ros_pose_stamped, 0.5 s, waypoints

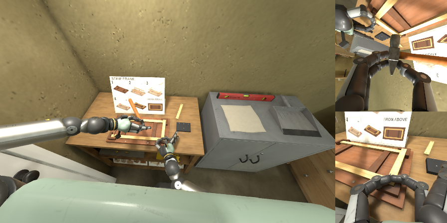R 457 70 48, 88 34 -34, 38 -92 5, 0, tips 0 -8 129, 23 104 128, 0 5 130, -23 104 128. L 469 191 211, 49 -65 -58, 76 64 -8, 13, tips 0 19 143, 23 -12 145, 0 -12 145, -23 -71 146. Base. Head 5 52. Camera 128 9 766, 62 5 -79, 8 -100 0
right_pose: {position: {x: 0.4573, y: 0.0703, z: 0.0484}, orientation: {x: -0.800, y: -0.174, z: -0.567, w: 0.091}}
right_gripper: {position: 0.0000}
right_thumb: {thumb_x: 0.0000, thumb_y: -0.0083, thumb_z: 0.1285}
right_index: {index_x: 0.0230, index_y: 0.1040, index_z: 0.1278}
right_middle: {middle_x: 0.0000, middle_y: 0.0054, middle_z: 0.1304}
right_ring: {ring_x: -0.0230, ring_y: 0.1036, ring_z: 0.1282}
left_pose: {position: {x: 0.4689, y: 0.1908, z: 0.2107}, orientation: {x: 0.357, y: 0.813, z: -0.227, w: 0.399}}
left_gripper: {position: 0.0129}
left_thumb: {thumb_x: 0.0000, thumb_y: 0.0189, thumb_z: 0.1434}
left_index: {index_x: 0.0230, index_y: -0.0125, index_z: 0.1445}
left_middle: {middle_x: 0.0000, middle_y: -0.0117, middle_z: 0.1449}
left_ring: {ring_x: -0.0230, ring_y: -0.0706, ring_z: 0.1461}
base: {forward: 0.0000, left: 0.0000, turn_left: 0.000}
head: {pan: 0.081, tilt: 0.901}

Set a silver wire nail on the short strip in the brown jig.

right_pose: {position: {x: 0.4572, y: 0.0692, z: 0.0503}, orientation: {x: -0.735, y: -0.160, z: -0.650, w: 0.110}}
right_thumb: {thumb_x: 0.0000, thumb_y: -0.0035, thumb_z: 0.1245}
right_index: {index_x: 0.0230, index_y: 0.1035, index_z: 0.1278}
right_middle: {middle_x: 0.0000, middle_y: -0.0014, middle_z: 0.1262}
right_ring: {ring_x: -0.0230, ring_y: 0.1059, ring_z: 0.1255}
left_pose: {position: {x: 0.4689, y: 0.1908, z: 0.2115}, orientation: {x: 0.358, y: 0.813, z: -0.226, w: 0.400}}
left_gripper: {position: 0.0000}
left_thumb: {thumb_x: 0.0000, thumb_y: 0.0012, thumb_z: 0.1358}
left_index: {index_x: 0.0230, index_y: -0.0013, index_z: 0.1397}
left_middle: {middle_x: 0.0000, middle_y: 0.0028, middle_z: 0.1389}
base: {forward: 0.0000, left: -0.0002, turn_left: 0.000}
